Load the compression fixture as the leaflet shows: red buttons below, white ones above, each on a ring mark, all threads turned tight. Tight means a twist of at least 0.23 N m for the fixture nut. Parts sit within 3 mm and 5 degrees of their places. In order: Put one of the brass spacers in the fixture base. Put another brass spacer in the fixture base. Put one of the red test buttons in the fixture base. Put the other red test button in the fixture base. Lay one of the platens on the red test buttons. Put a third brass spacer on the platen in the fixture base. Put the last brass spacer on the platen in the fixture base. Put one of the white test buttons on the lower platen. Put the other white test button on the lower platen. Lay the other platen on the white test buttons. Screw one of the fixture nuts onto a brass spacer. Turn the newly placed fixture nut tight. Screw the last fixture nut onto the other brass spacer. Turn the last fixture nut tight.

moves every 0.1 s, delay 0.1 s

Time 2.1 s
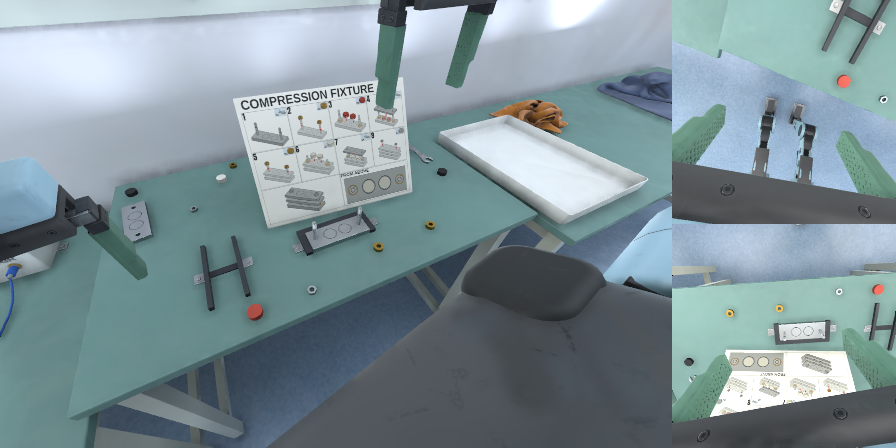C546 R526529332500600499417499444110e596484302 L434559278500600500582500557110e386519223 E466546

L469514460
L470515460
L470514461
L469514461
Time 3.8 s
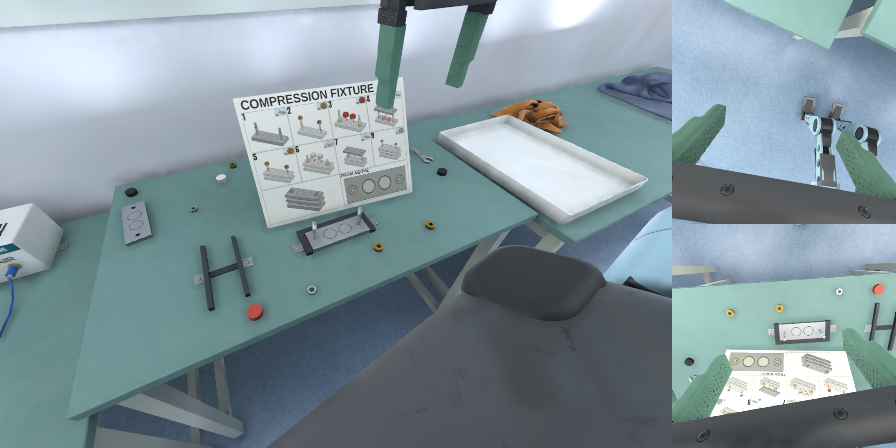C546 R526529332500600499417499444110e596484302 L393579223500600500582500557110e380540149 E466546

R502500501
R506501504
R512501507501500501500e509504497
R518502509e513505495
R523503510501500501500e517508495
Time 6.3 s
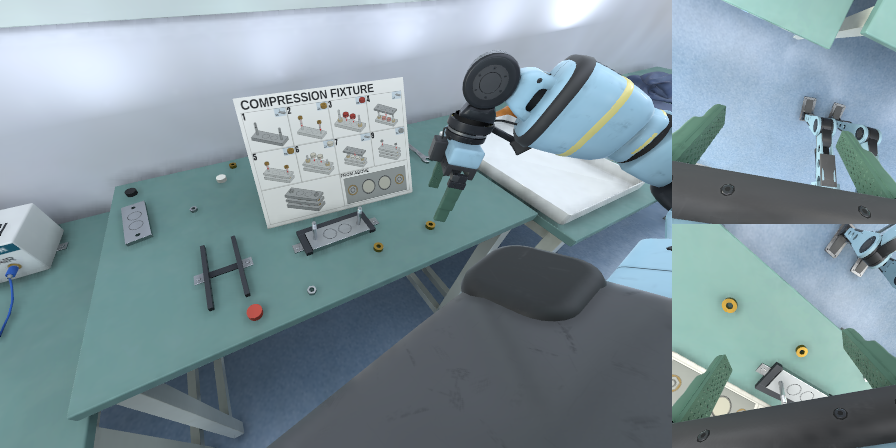C546 R547587347490599489489488401110e616550317 L393579223500600500582500557110e380540149 E466546

R469512496504479499500e477511518
R472510496504480498500e477507517
R475507496505483498500e480503514
R478505496505485498500e481503512
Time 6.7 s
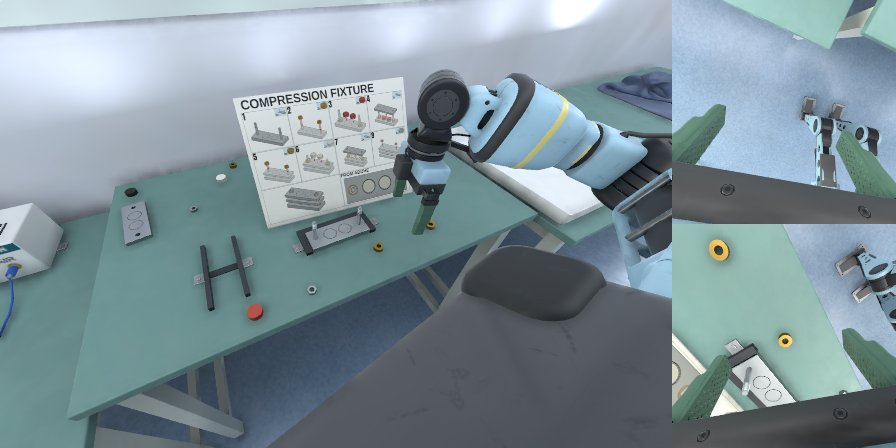C546 R534593345496600493520494402110e606553324 L393579223500600500582500557110e380540149 E466546

R481503497504486498500e482501511
R485502498503489498500e485499509
R488501498503492499500e490499506
R492501499502494499500e493499504
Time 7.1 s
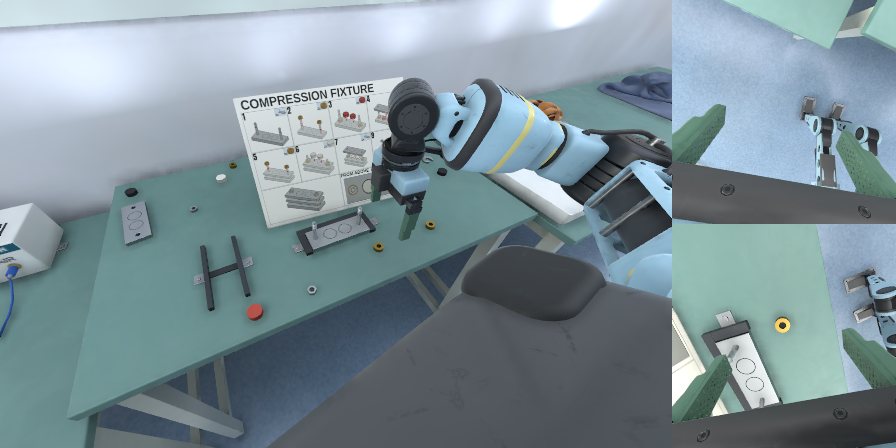C546 R526594344499600498538499408110e600554328 L393579223500600500582500557110e381540149 E466546

R496500500
R499500500501499500500
hold
R500500500500500500500
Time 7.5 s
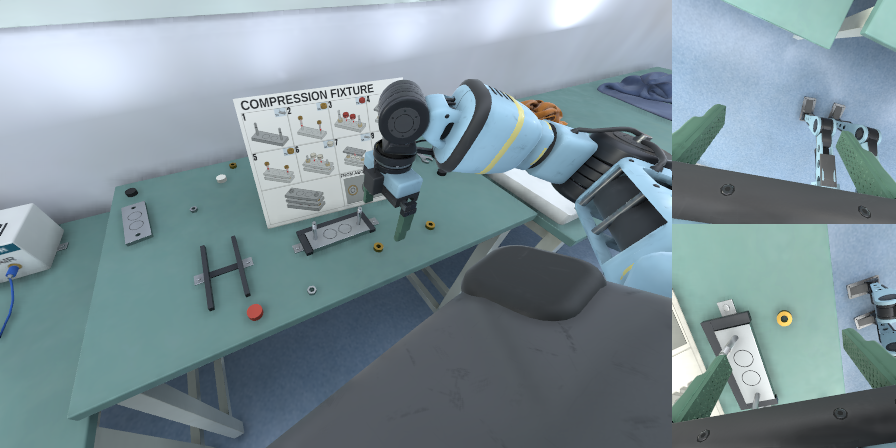C546 R525594344500600500542500409110e599554328 L393579223500600500582500557110e380540149 E466546

R500500500
R500502500500500500460
R501510500500500500460
R501519500500500500460
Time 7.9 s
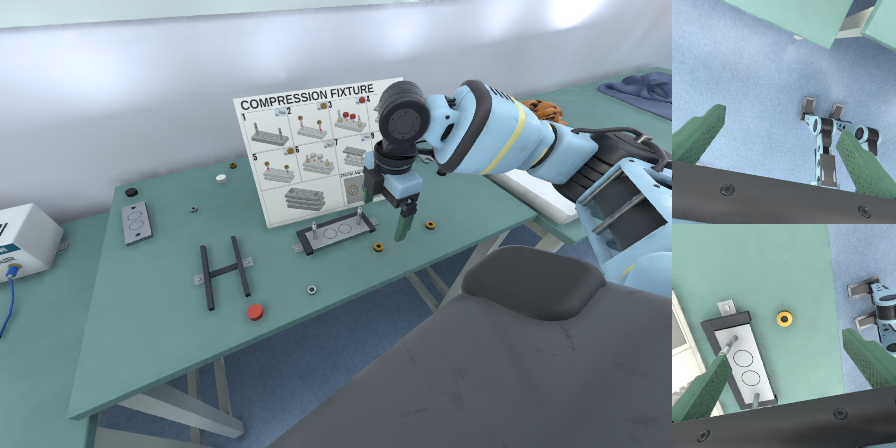C546 R525595344500600500542500409098e599554328 L393579223500600500582500557110e380540149 E466546

R501528500500500500460
R501532500499500500461
R501526500
R501516500
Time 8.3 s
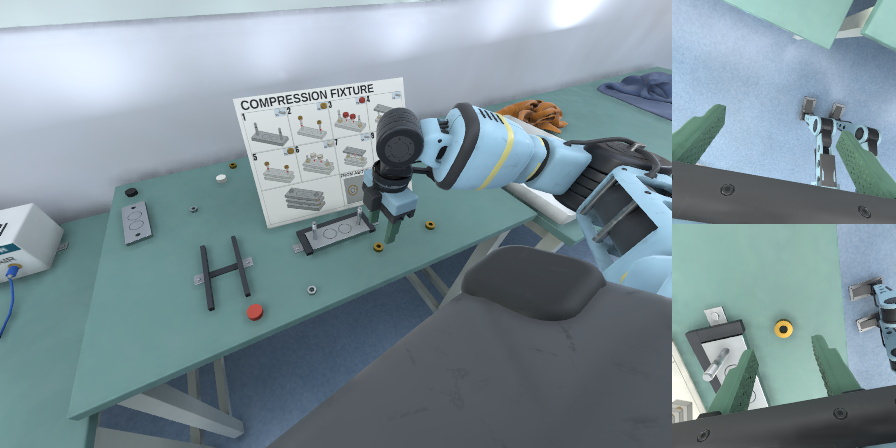C546 R525606343500600499542499409047e600557327 L393579223500600500582500557110e380540149 E466546

R500507500
R500502500
hold
hold
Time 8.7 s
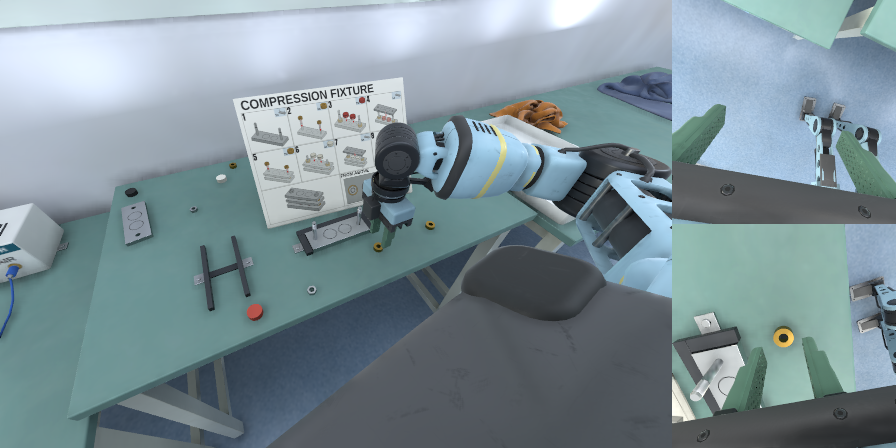C546 R525610343500600499542499409037e600559327 L393579223500600500582500557110e380540149 E466546

R500506500
R501512501501500500500
R501516501
R500517500
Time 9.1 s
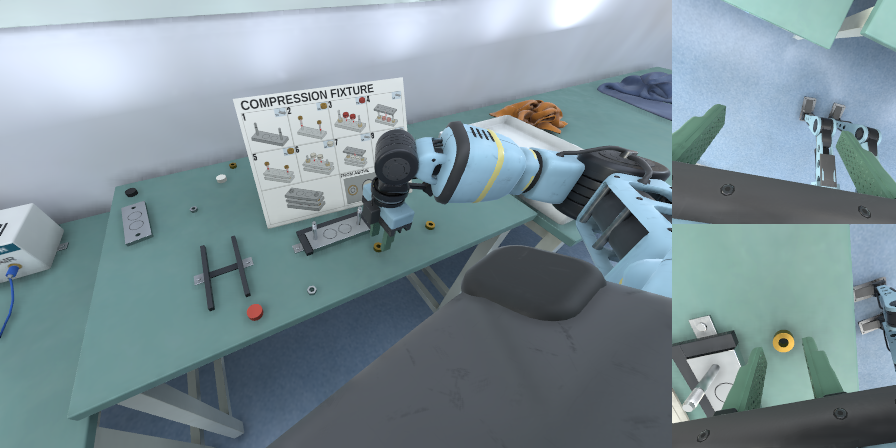C546 R526615344500600500542500409037e600560326 L393579223500600500582500557110e380540149 E466546

R500515500
R500510500
R500505500
hold
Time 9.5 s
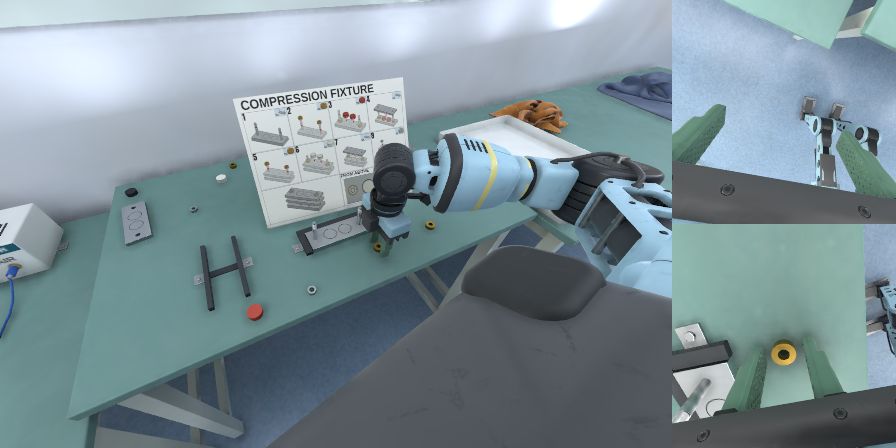C546 R525619344500600500542500409037e600562326 L393579223500600500582500557110e380540149 E466546

hold
hold
R500500500500500500463
hold
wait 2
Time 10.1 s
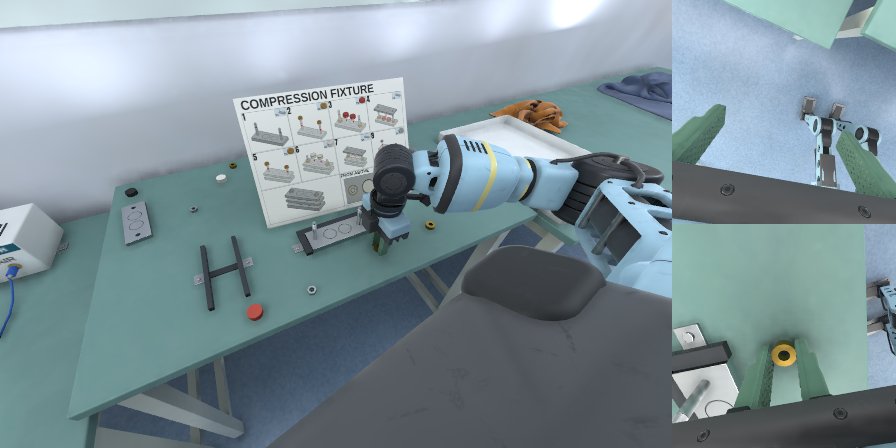C546 R525619344500600500542500409022e600562326 L393579223500600500582500557110e380540149 E466546

hold
hold
R500493500
R500482500
R495469501
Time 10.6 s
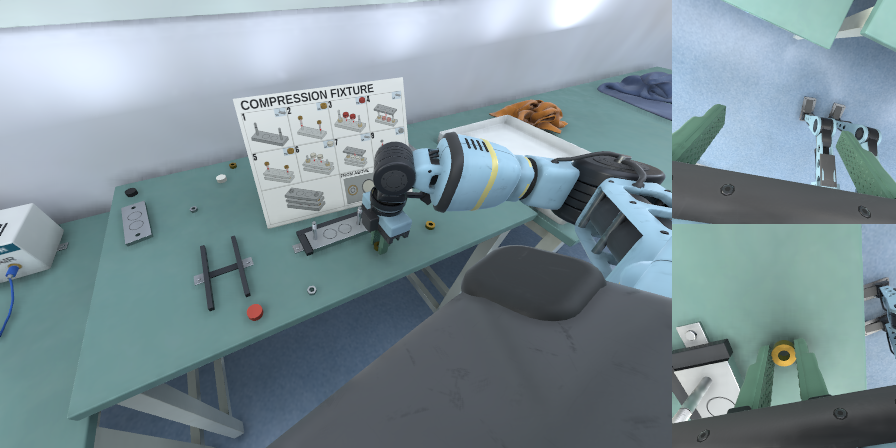C546 R525616344500600500542500409022e600560326 L393579223500600500582500557110e380540149 E466546

R485459501e487489510
R473460502
R461470504
R452481504
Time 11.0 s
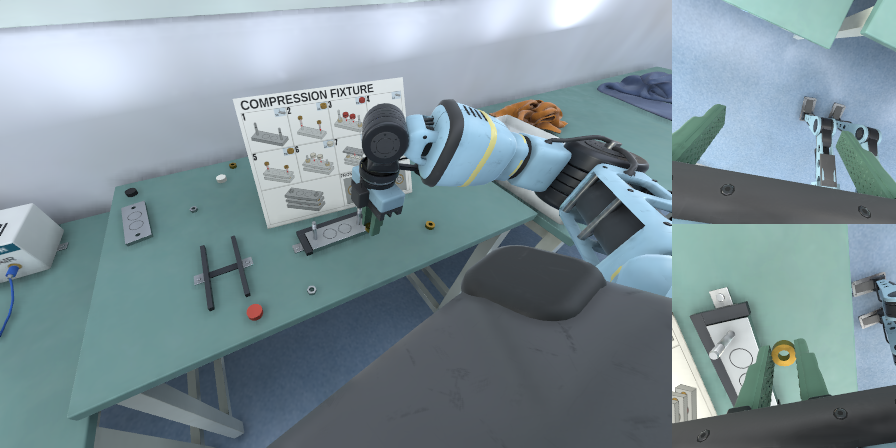C546 R517601345500600500542500409022e594557330 L393579223500600500582500557110e380540149 E466546

R448490504
R449495505
R451497505
R460500503500501501500
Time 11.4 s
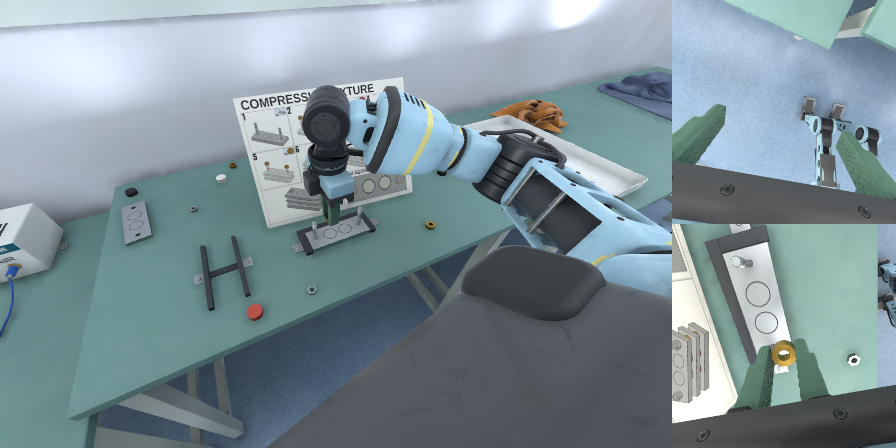C546 R492597347501600500542500409022e566559337 L393579223500600500582500557110e380540149 E466546

R474504502
R487505502
R495503501
hold
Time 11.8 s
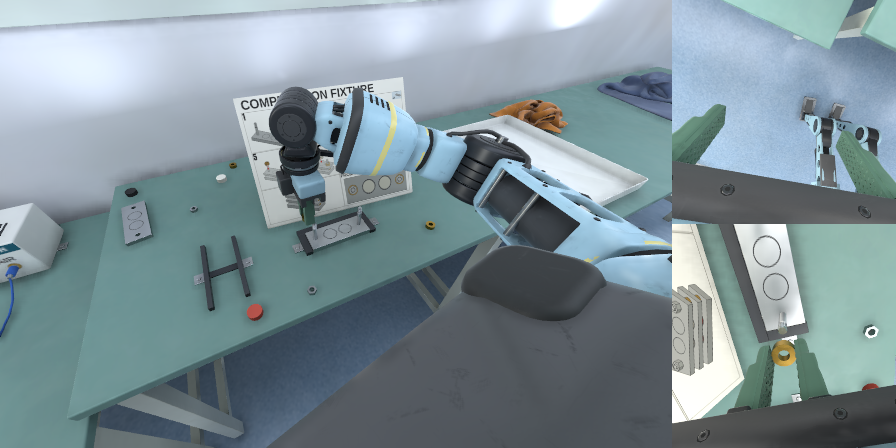C546 R485598347500600500542500409022e559559337 L393579223500600500582500557110e380540149 E466546

hold
R500501500
R502502501
R503503501
R504503501
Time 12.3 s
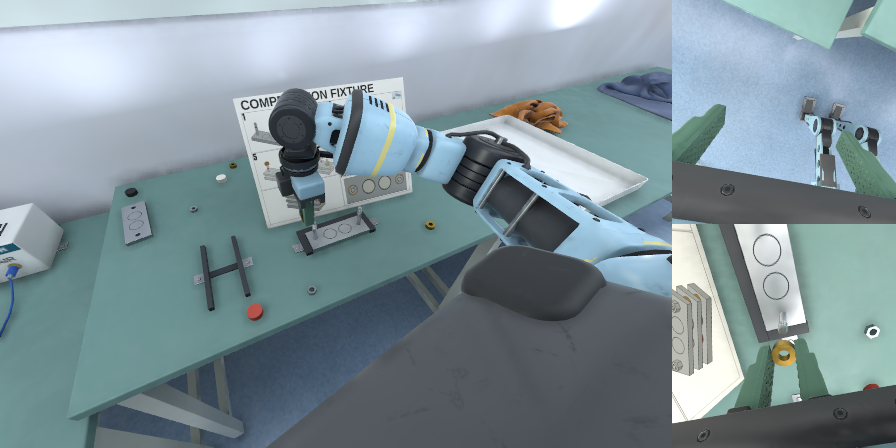C546 R485599348500600500542500409022e560560337 L393579223500600500582500557110e380540149 E466546

R504504501
R504504501e506499500
R504504501e506499500
R504503502e505499500
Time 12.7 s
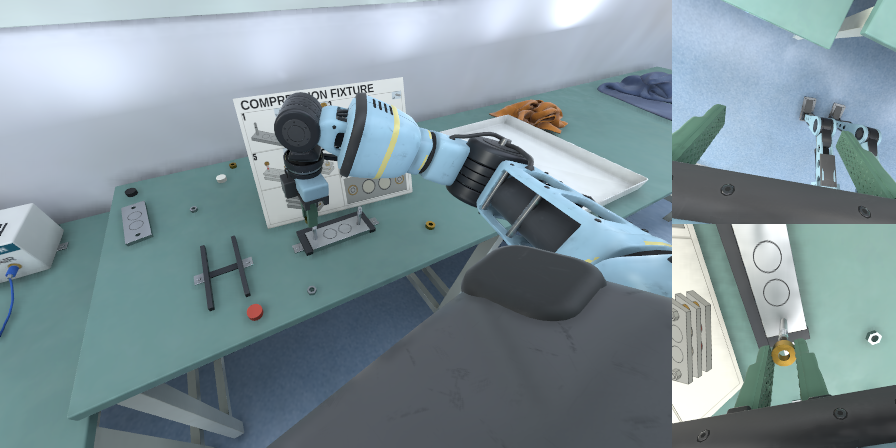C546 R487601348500600500541500409022e562560337 L393579223500600500582500557110e380540149 E466546

R504503501
R503504501
R501506500
R500506500
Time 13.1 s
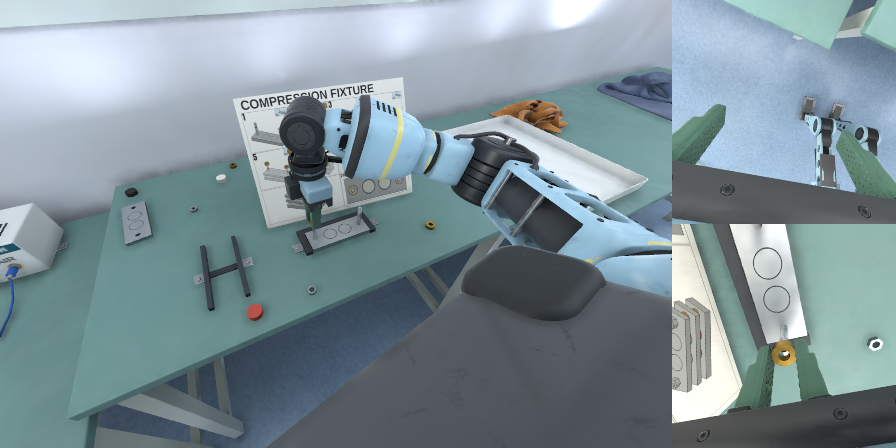C546 R488602349500600500542500409022e563560337 L393579223500600500582500557110e380540149 E466546

R500505500
R500505500
R500506500
R500506500
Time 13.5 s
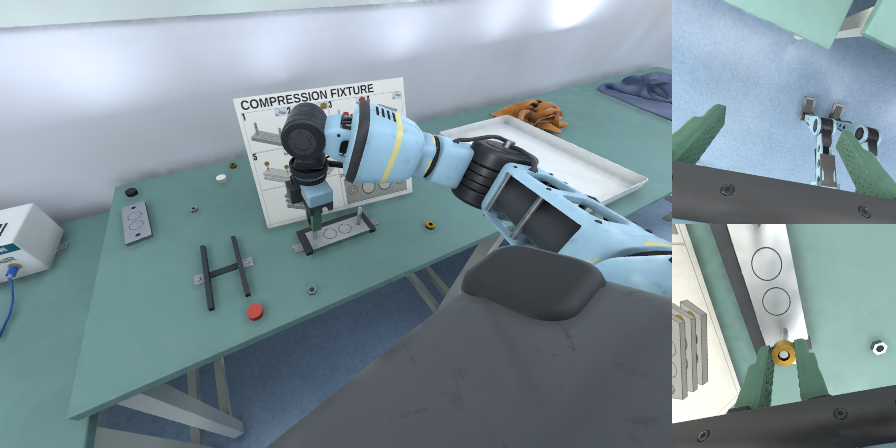C546 R488605348500600500541500409022e563562337 L393579223500600500582500557110e380540149 E466546

R500505500
R500505500
R500506500
R500506500
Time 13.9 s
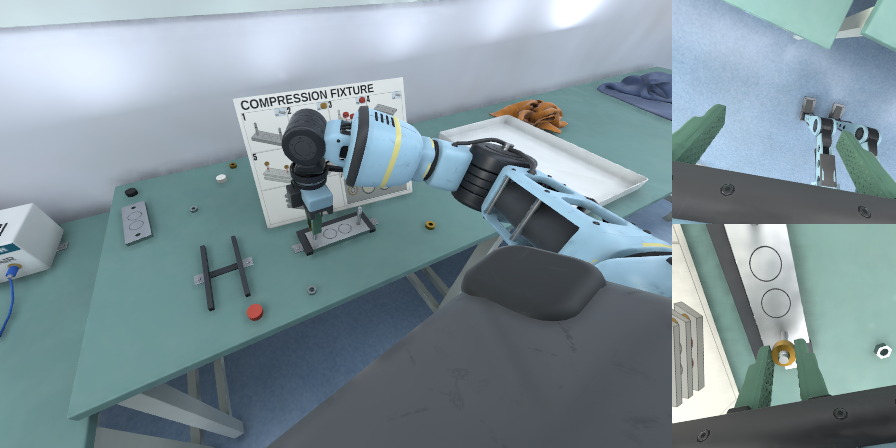C546 R488607348500600500541500409022e563563336 L393579223500600500582500557110e380540149 E466546

R500505500
R500505500
R500505500
R500505500
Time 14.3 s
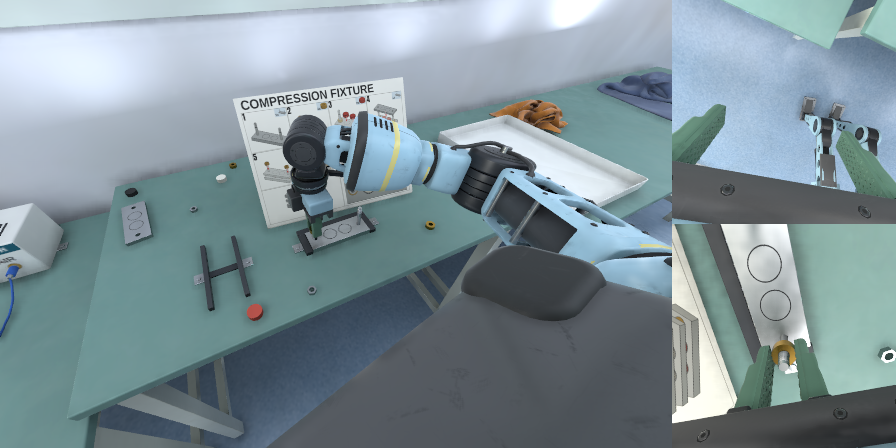C546 R488610348500600500542500409022e564564336 L393579223500600500582500557110e380540149 E466546

R500506500
R500506500
R500506500
R500505500
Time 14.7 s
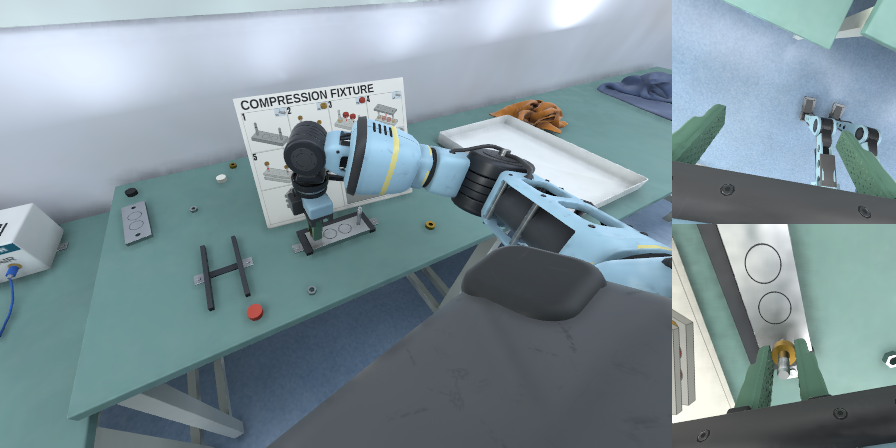C546 R488612348500600500542500409022e564565336 L393579223500600500582500557110e380540149 E466546

R500505500
R499505500
R500506500
R500506500
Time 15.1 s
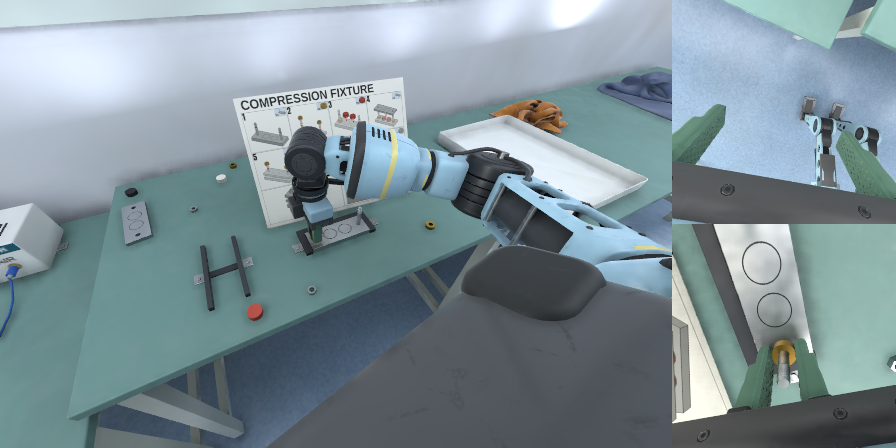C546 R488615348500600500541500409022e564566335 L393579223500600500582500557110e380540149 E466546

R500505500
R500503500
hold
hold
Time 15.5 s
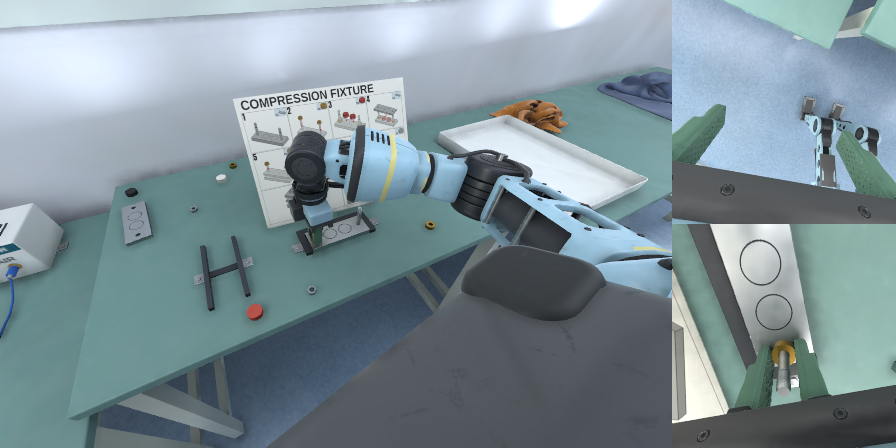C546 R488616349500600500541500409022e564566335 L393579223500600500582500557110e380540149 E466546

R500502500500500500515
hold
hold
R500501500
R500494500
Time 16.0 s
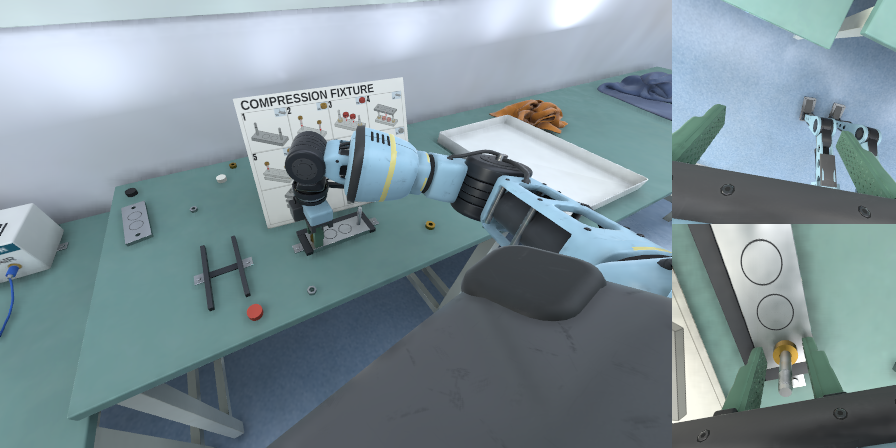C546 R488616349500600500541500409037e564566335 L393579223500600500582500557110e380540149 E466546

R500482500
R502467500
R506455501500501500500
R519462503
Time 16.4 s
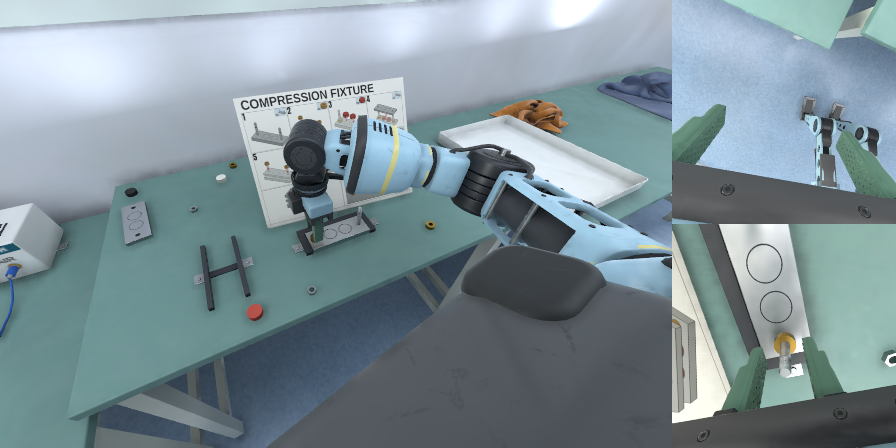C546 R489606349500600500541500409037e564561337 L393579223500600500582500557110e380540149 E466546

R538480507500502500500e535487499
R551495509500504500500
R555499509499504500500
R555501509499503500500
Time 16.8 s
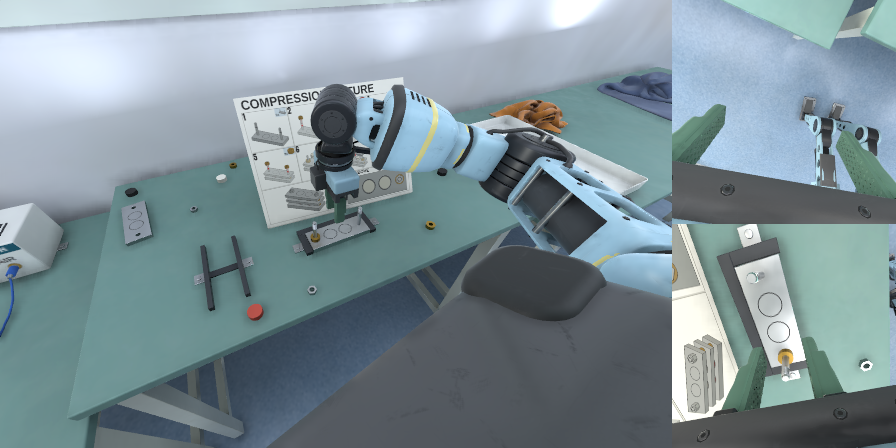C546 R506598352499600500537501407037e582557334 L393579223500600500582500557110e380540149 E466546

R554502509500503499500
R553504509500504499500
R553507509500504500500
R553510509500504500500
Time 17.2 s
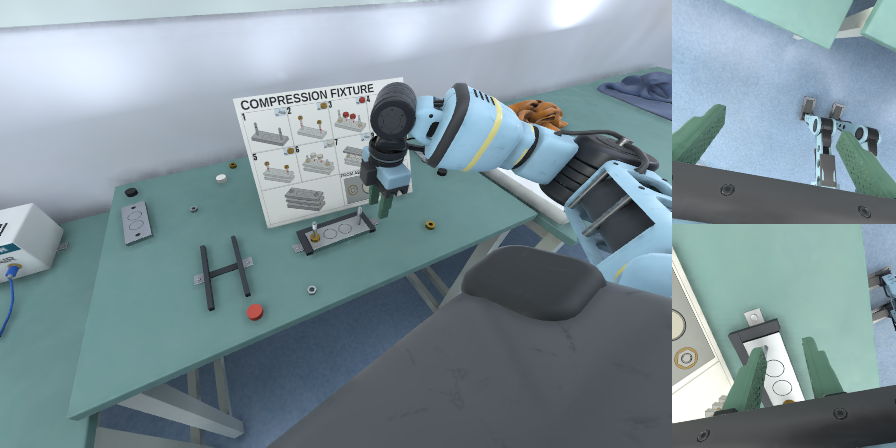C546 R527599355500600500533500406037e598555329 L393579223500600500582500557110e381540149 E466546

R553513509500503499500
R550516509500503499500
R545519508500503500500
R534521506500503500500
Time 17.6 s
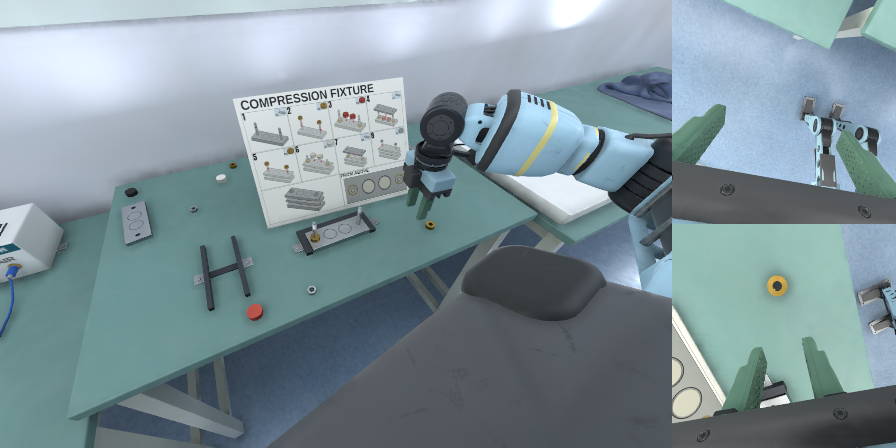C546 R552605360500600500528500404037e617549316 L393579223500600500582500557110e380540149 E466546

R519520503
R507514501
R502507501
hold
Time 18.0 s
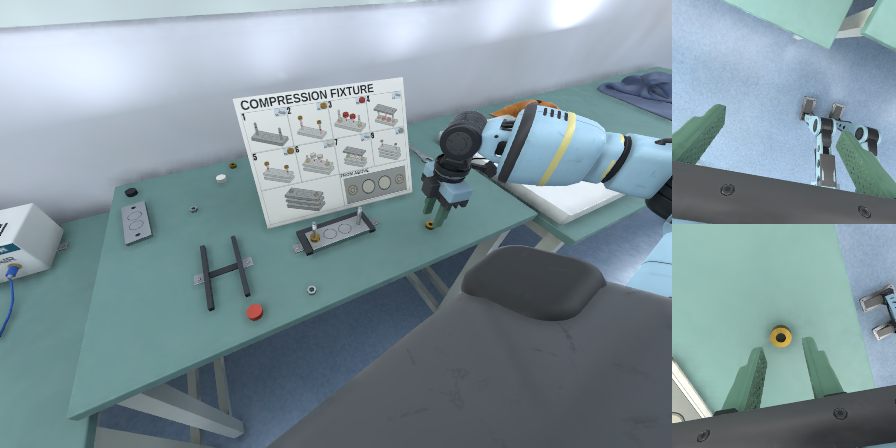C546 R559613361500600500526500403037e619549314 L393579223500600500582500557110e380540149 E466546

R500500500
hold
R501503501
R503510502
R503515502
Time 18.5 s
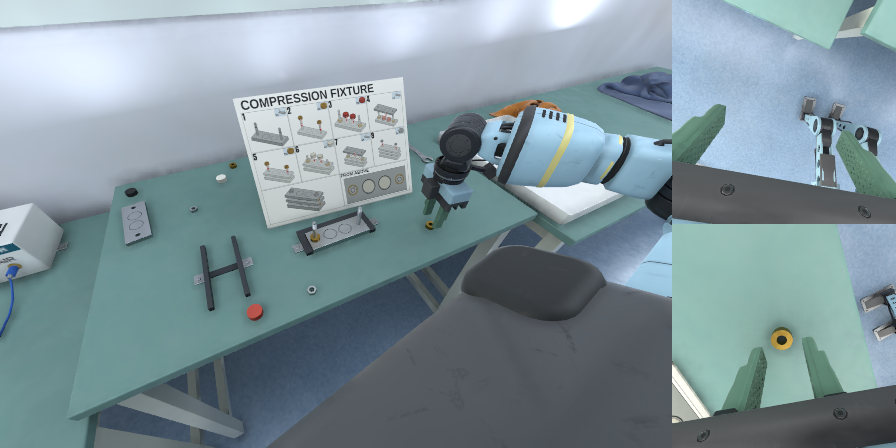C546 R560614361500600500525500403037e619549314 L393579223500600500582500557110e380540149 E466546

R502515501
R500510500
hold
R500501500
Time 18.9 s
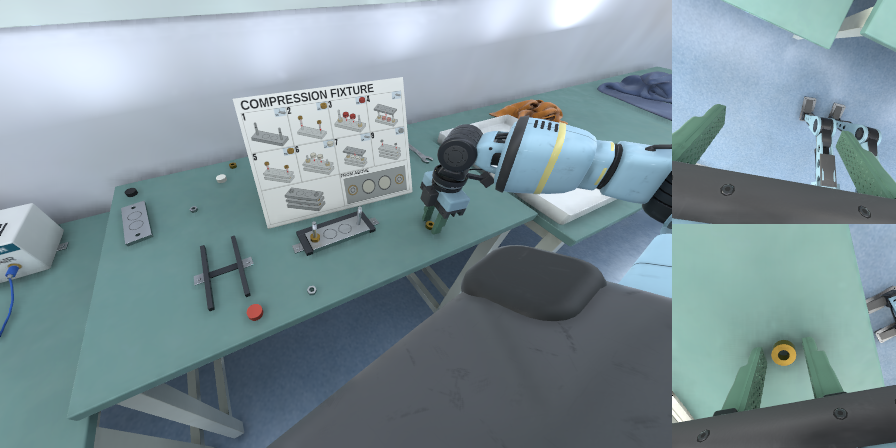C546 R560619362500600500525500403037e619550314 L393579223500600500582500557110e380540149 E466546

hold
hold
R500500500500500500463
hold
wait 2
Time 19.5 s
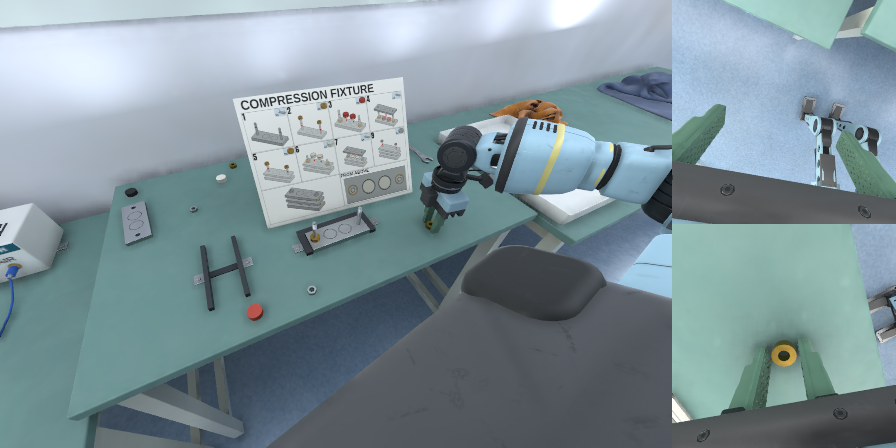C546 R560619362500600500525500403022e619550314 L393579223500600500582500557110e380540149 E466546

hold
hold
R500494500
R500484500
R494474500
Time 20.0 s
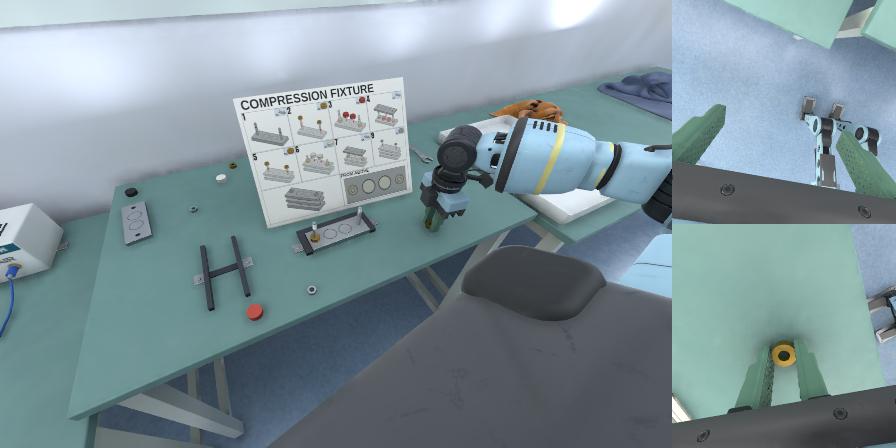C546 R560617362500600500525500403022e619549314 L393579223500600500582500557110e380540149 E466546

R483466499500499500500
R471468498499497500500e484502515
R460477498499496500500
R454484499500495500500
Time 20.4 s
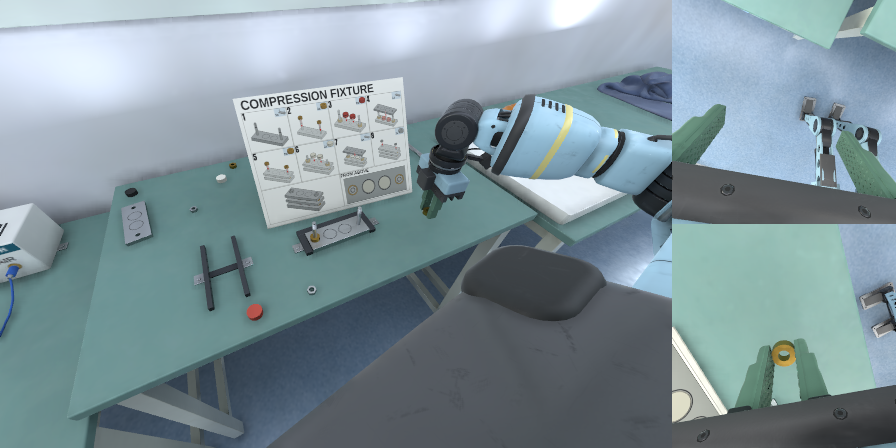C546 R551604361500600500528500404022e613551319 L393579223500600500582500557110e380540149 E466546

R452488498500495500500
R452489498500495500500
R451490498500495500500
R452493498500495500500
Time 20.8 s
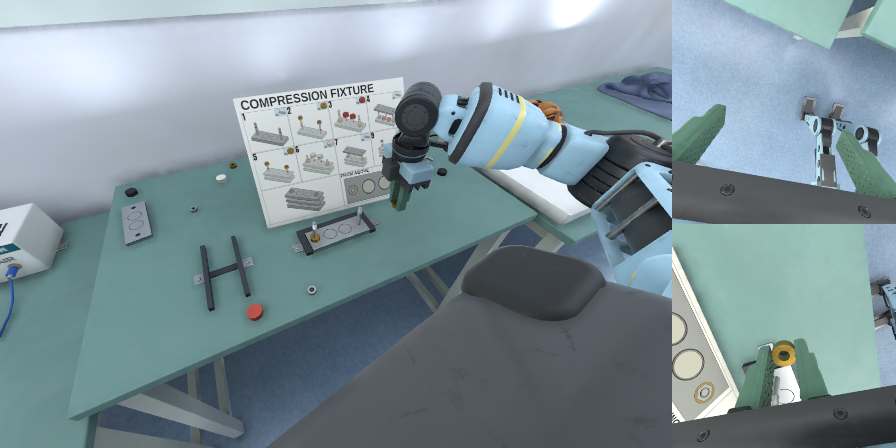C546 R530599360500600500536500407022e596555329 L393579223500600500582500557110e380540149 E466546

R456497497500495500500e464503515
R465501498501496500500
R479504499
R490506499500499501500
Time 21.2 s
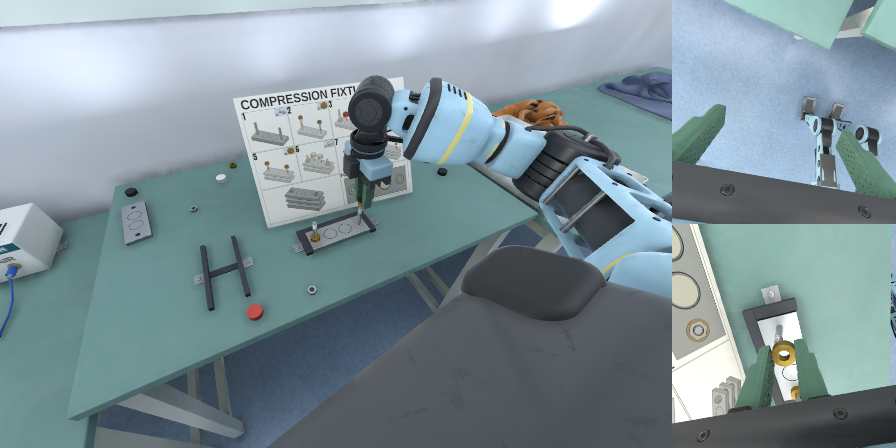C546 R513598359501600500542500409022e584557334 L393579223500600500582500557110e381540149 E466546

R496504500
hold
hold
hold
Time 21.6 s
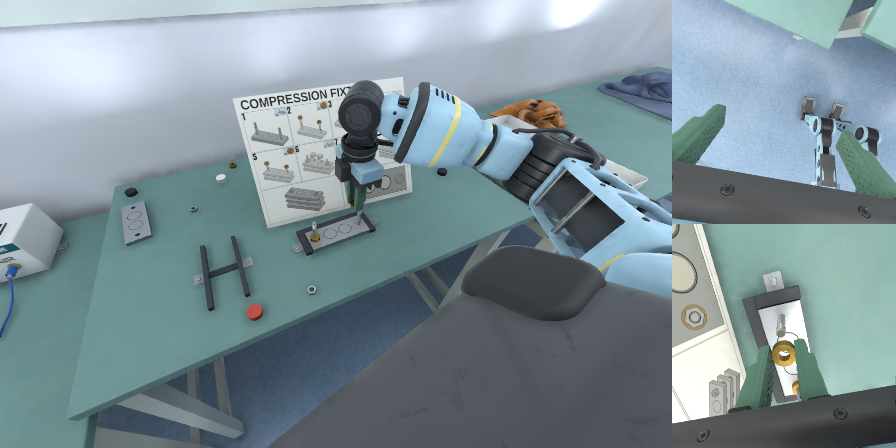C546 R511599359500600500542500409022e583557334 L393579223500600500582500557110e380540149 E466546

R501501500
R502502501
R503502502
R504502502
R504502502
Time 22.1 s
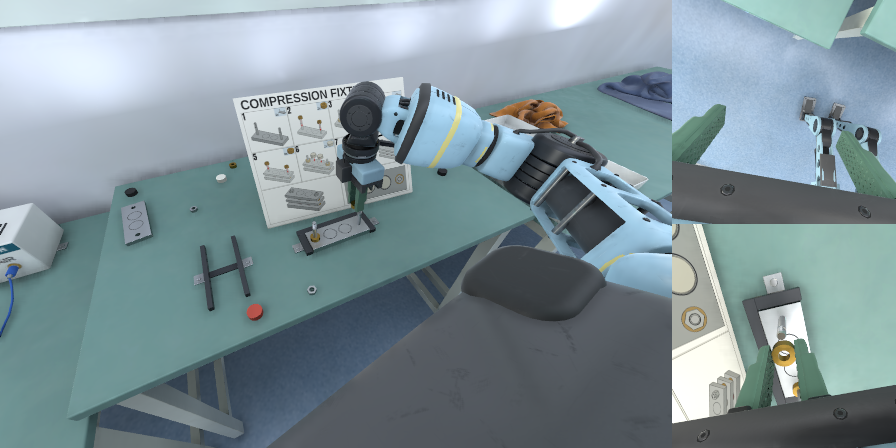C546 R512600360500600500542500409022e584557334 L393579223500600500582500557110e380540149 E466546

R504502502
R504502502
R504502502
R503502501
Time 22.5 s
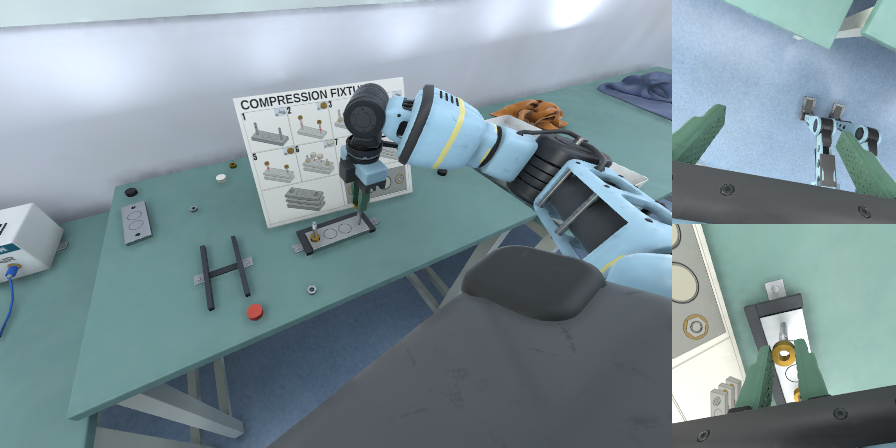C546 R514601361500600500542500409022e585558333 L393579223500600500582500557110e380540149 E466546

R502504500
R500505500
R500506500
R500506500
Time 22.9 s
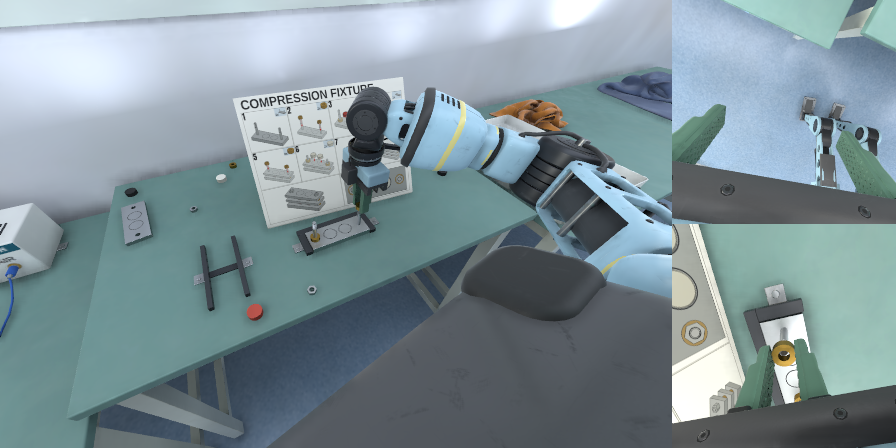C546 R515603361500600500542500409022e586558333 L393579223500600500582500557110e380540149 E466546

R500506500
R500505500
R500505500
R500505500
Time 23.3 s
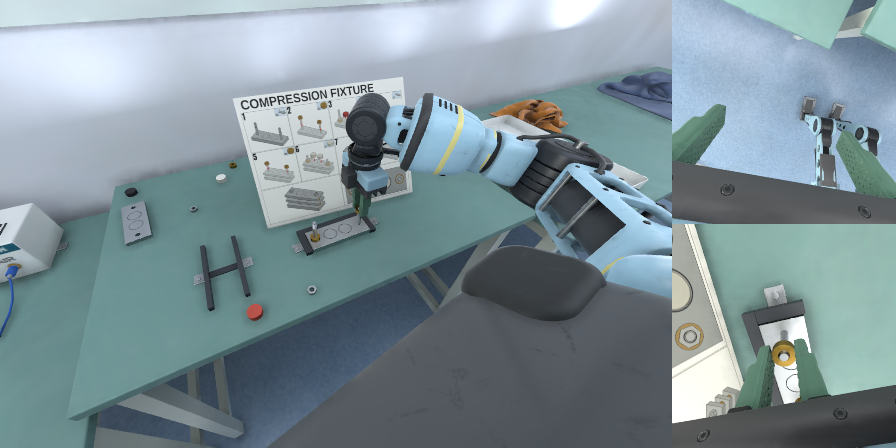C546 R515605361500600500542500409022e586559333 L393579223500600500582500557110e380540149 E466546

R500506500
R500506500
R500505500
R500505500
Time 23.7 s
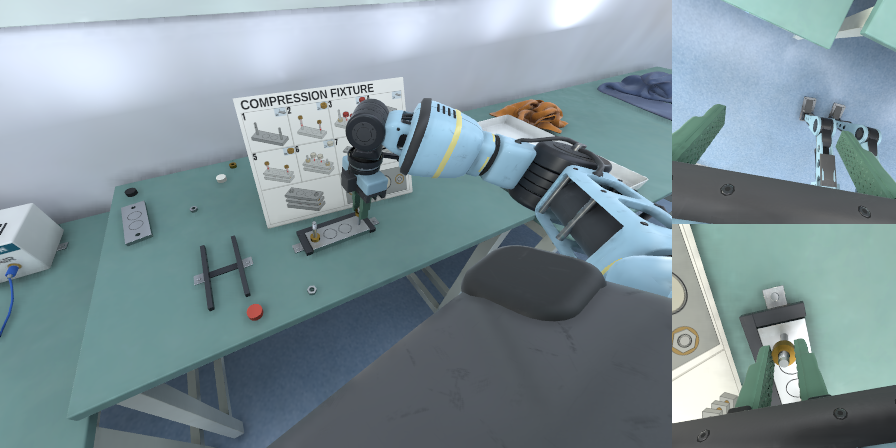C546 R515608361500600500542500409022e586560333 L393579223500600500582500557110e380540149 E466546

R500506500
R500506500
R500505500
R500505500
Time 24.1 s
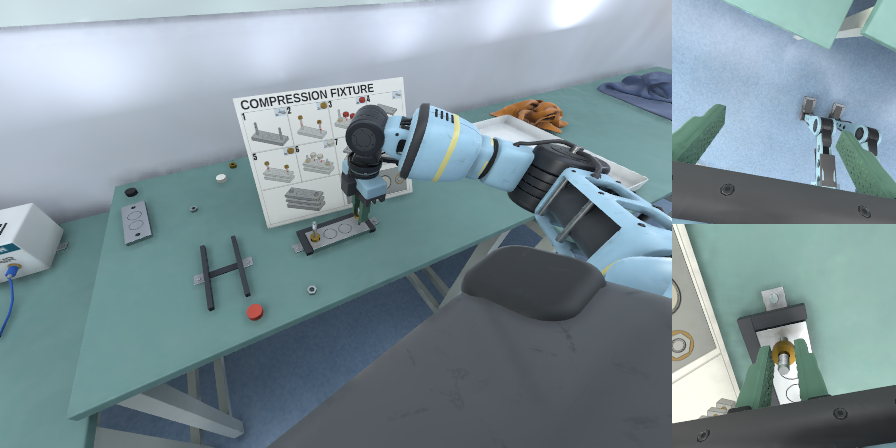C546 R515610361500600500542500409022e586561332 L393579223500600500582500557110e380540149 E466546

R500505500
R500505500
R500506500
R500506500
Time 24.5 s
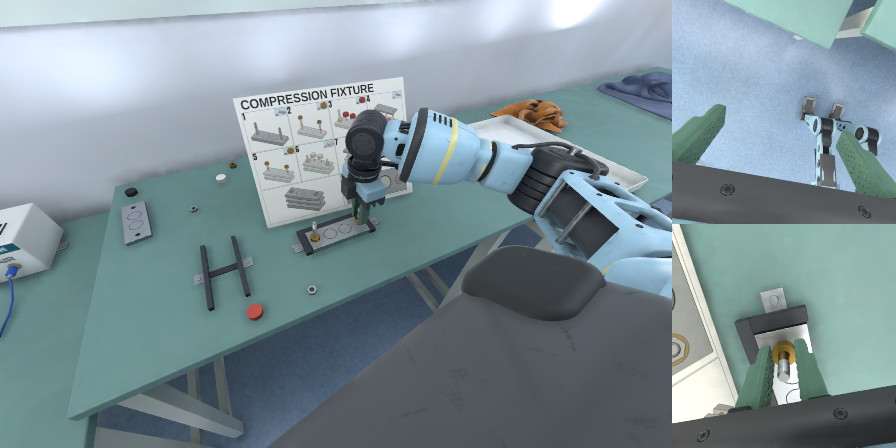C546 R515612361500600500542500409022e586562332 L393579223500600500582500557110e380540149 E466546

R500505500
R500505500
R500506500
R500504500
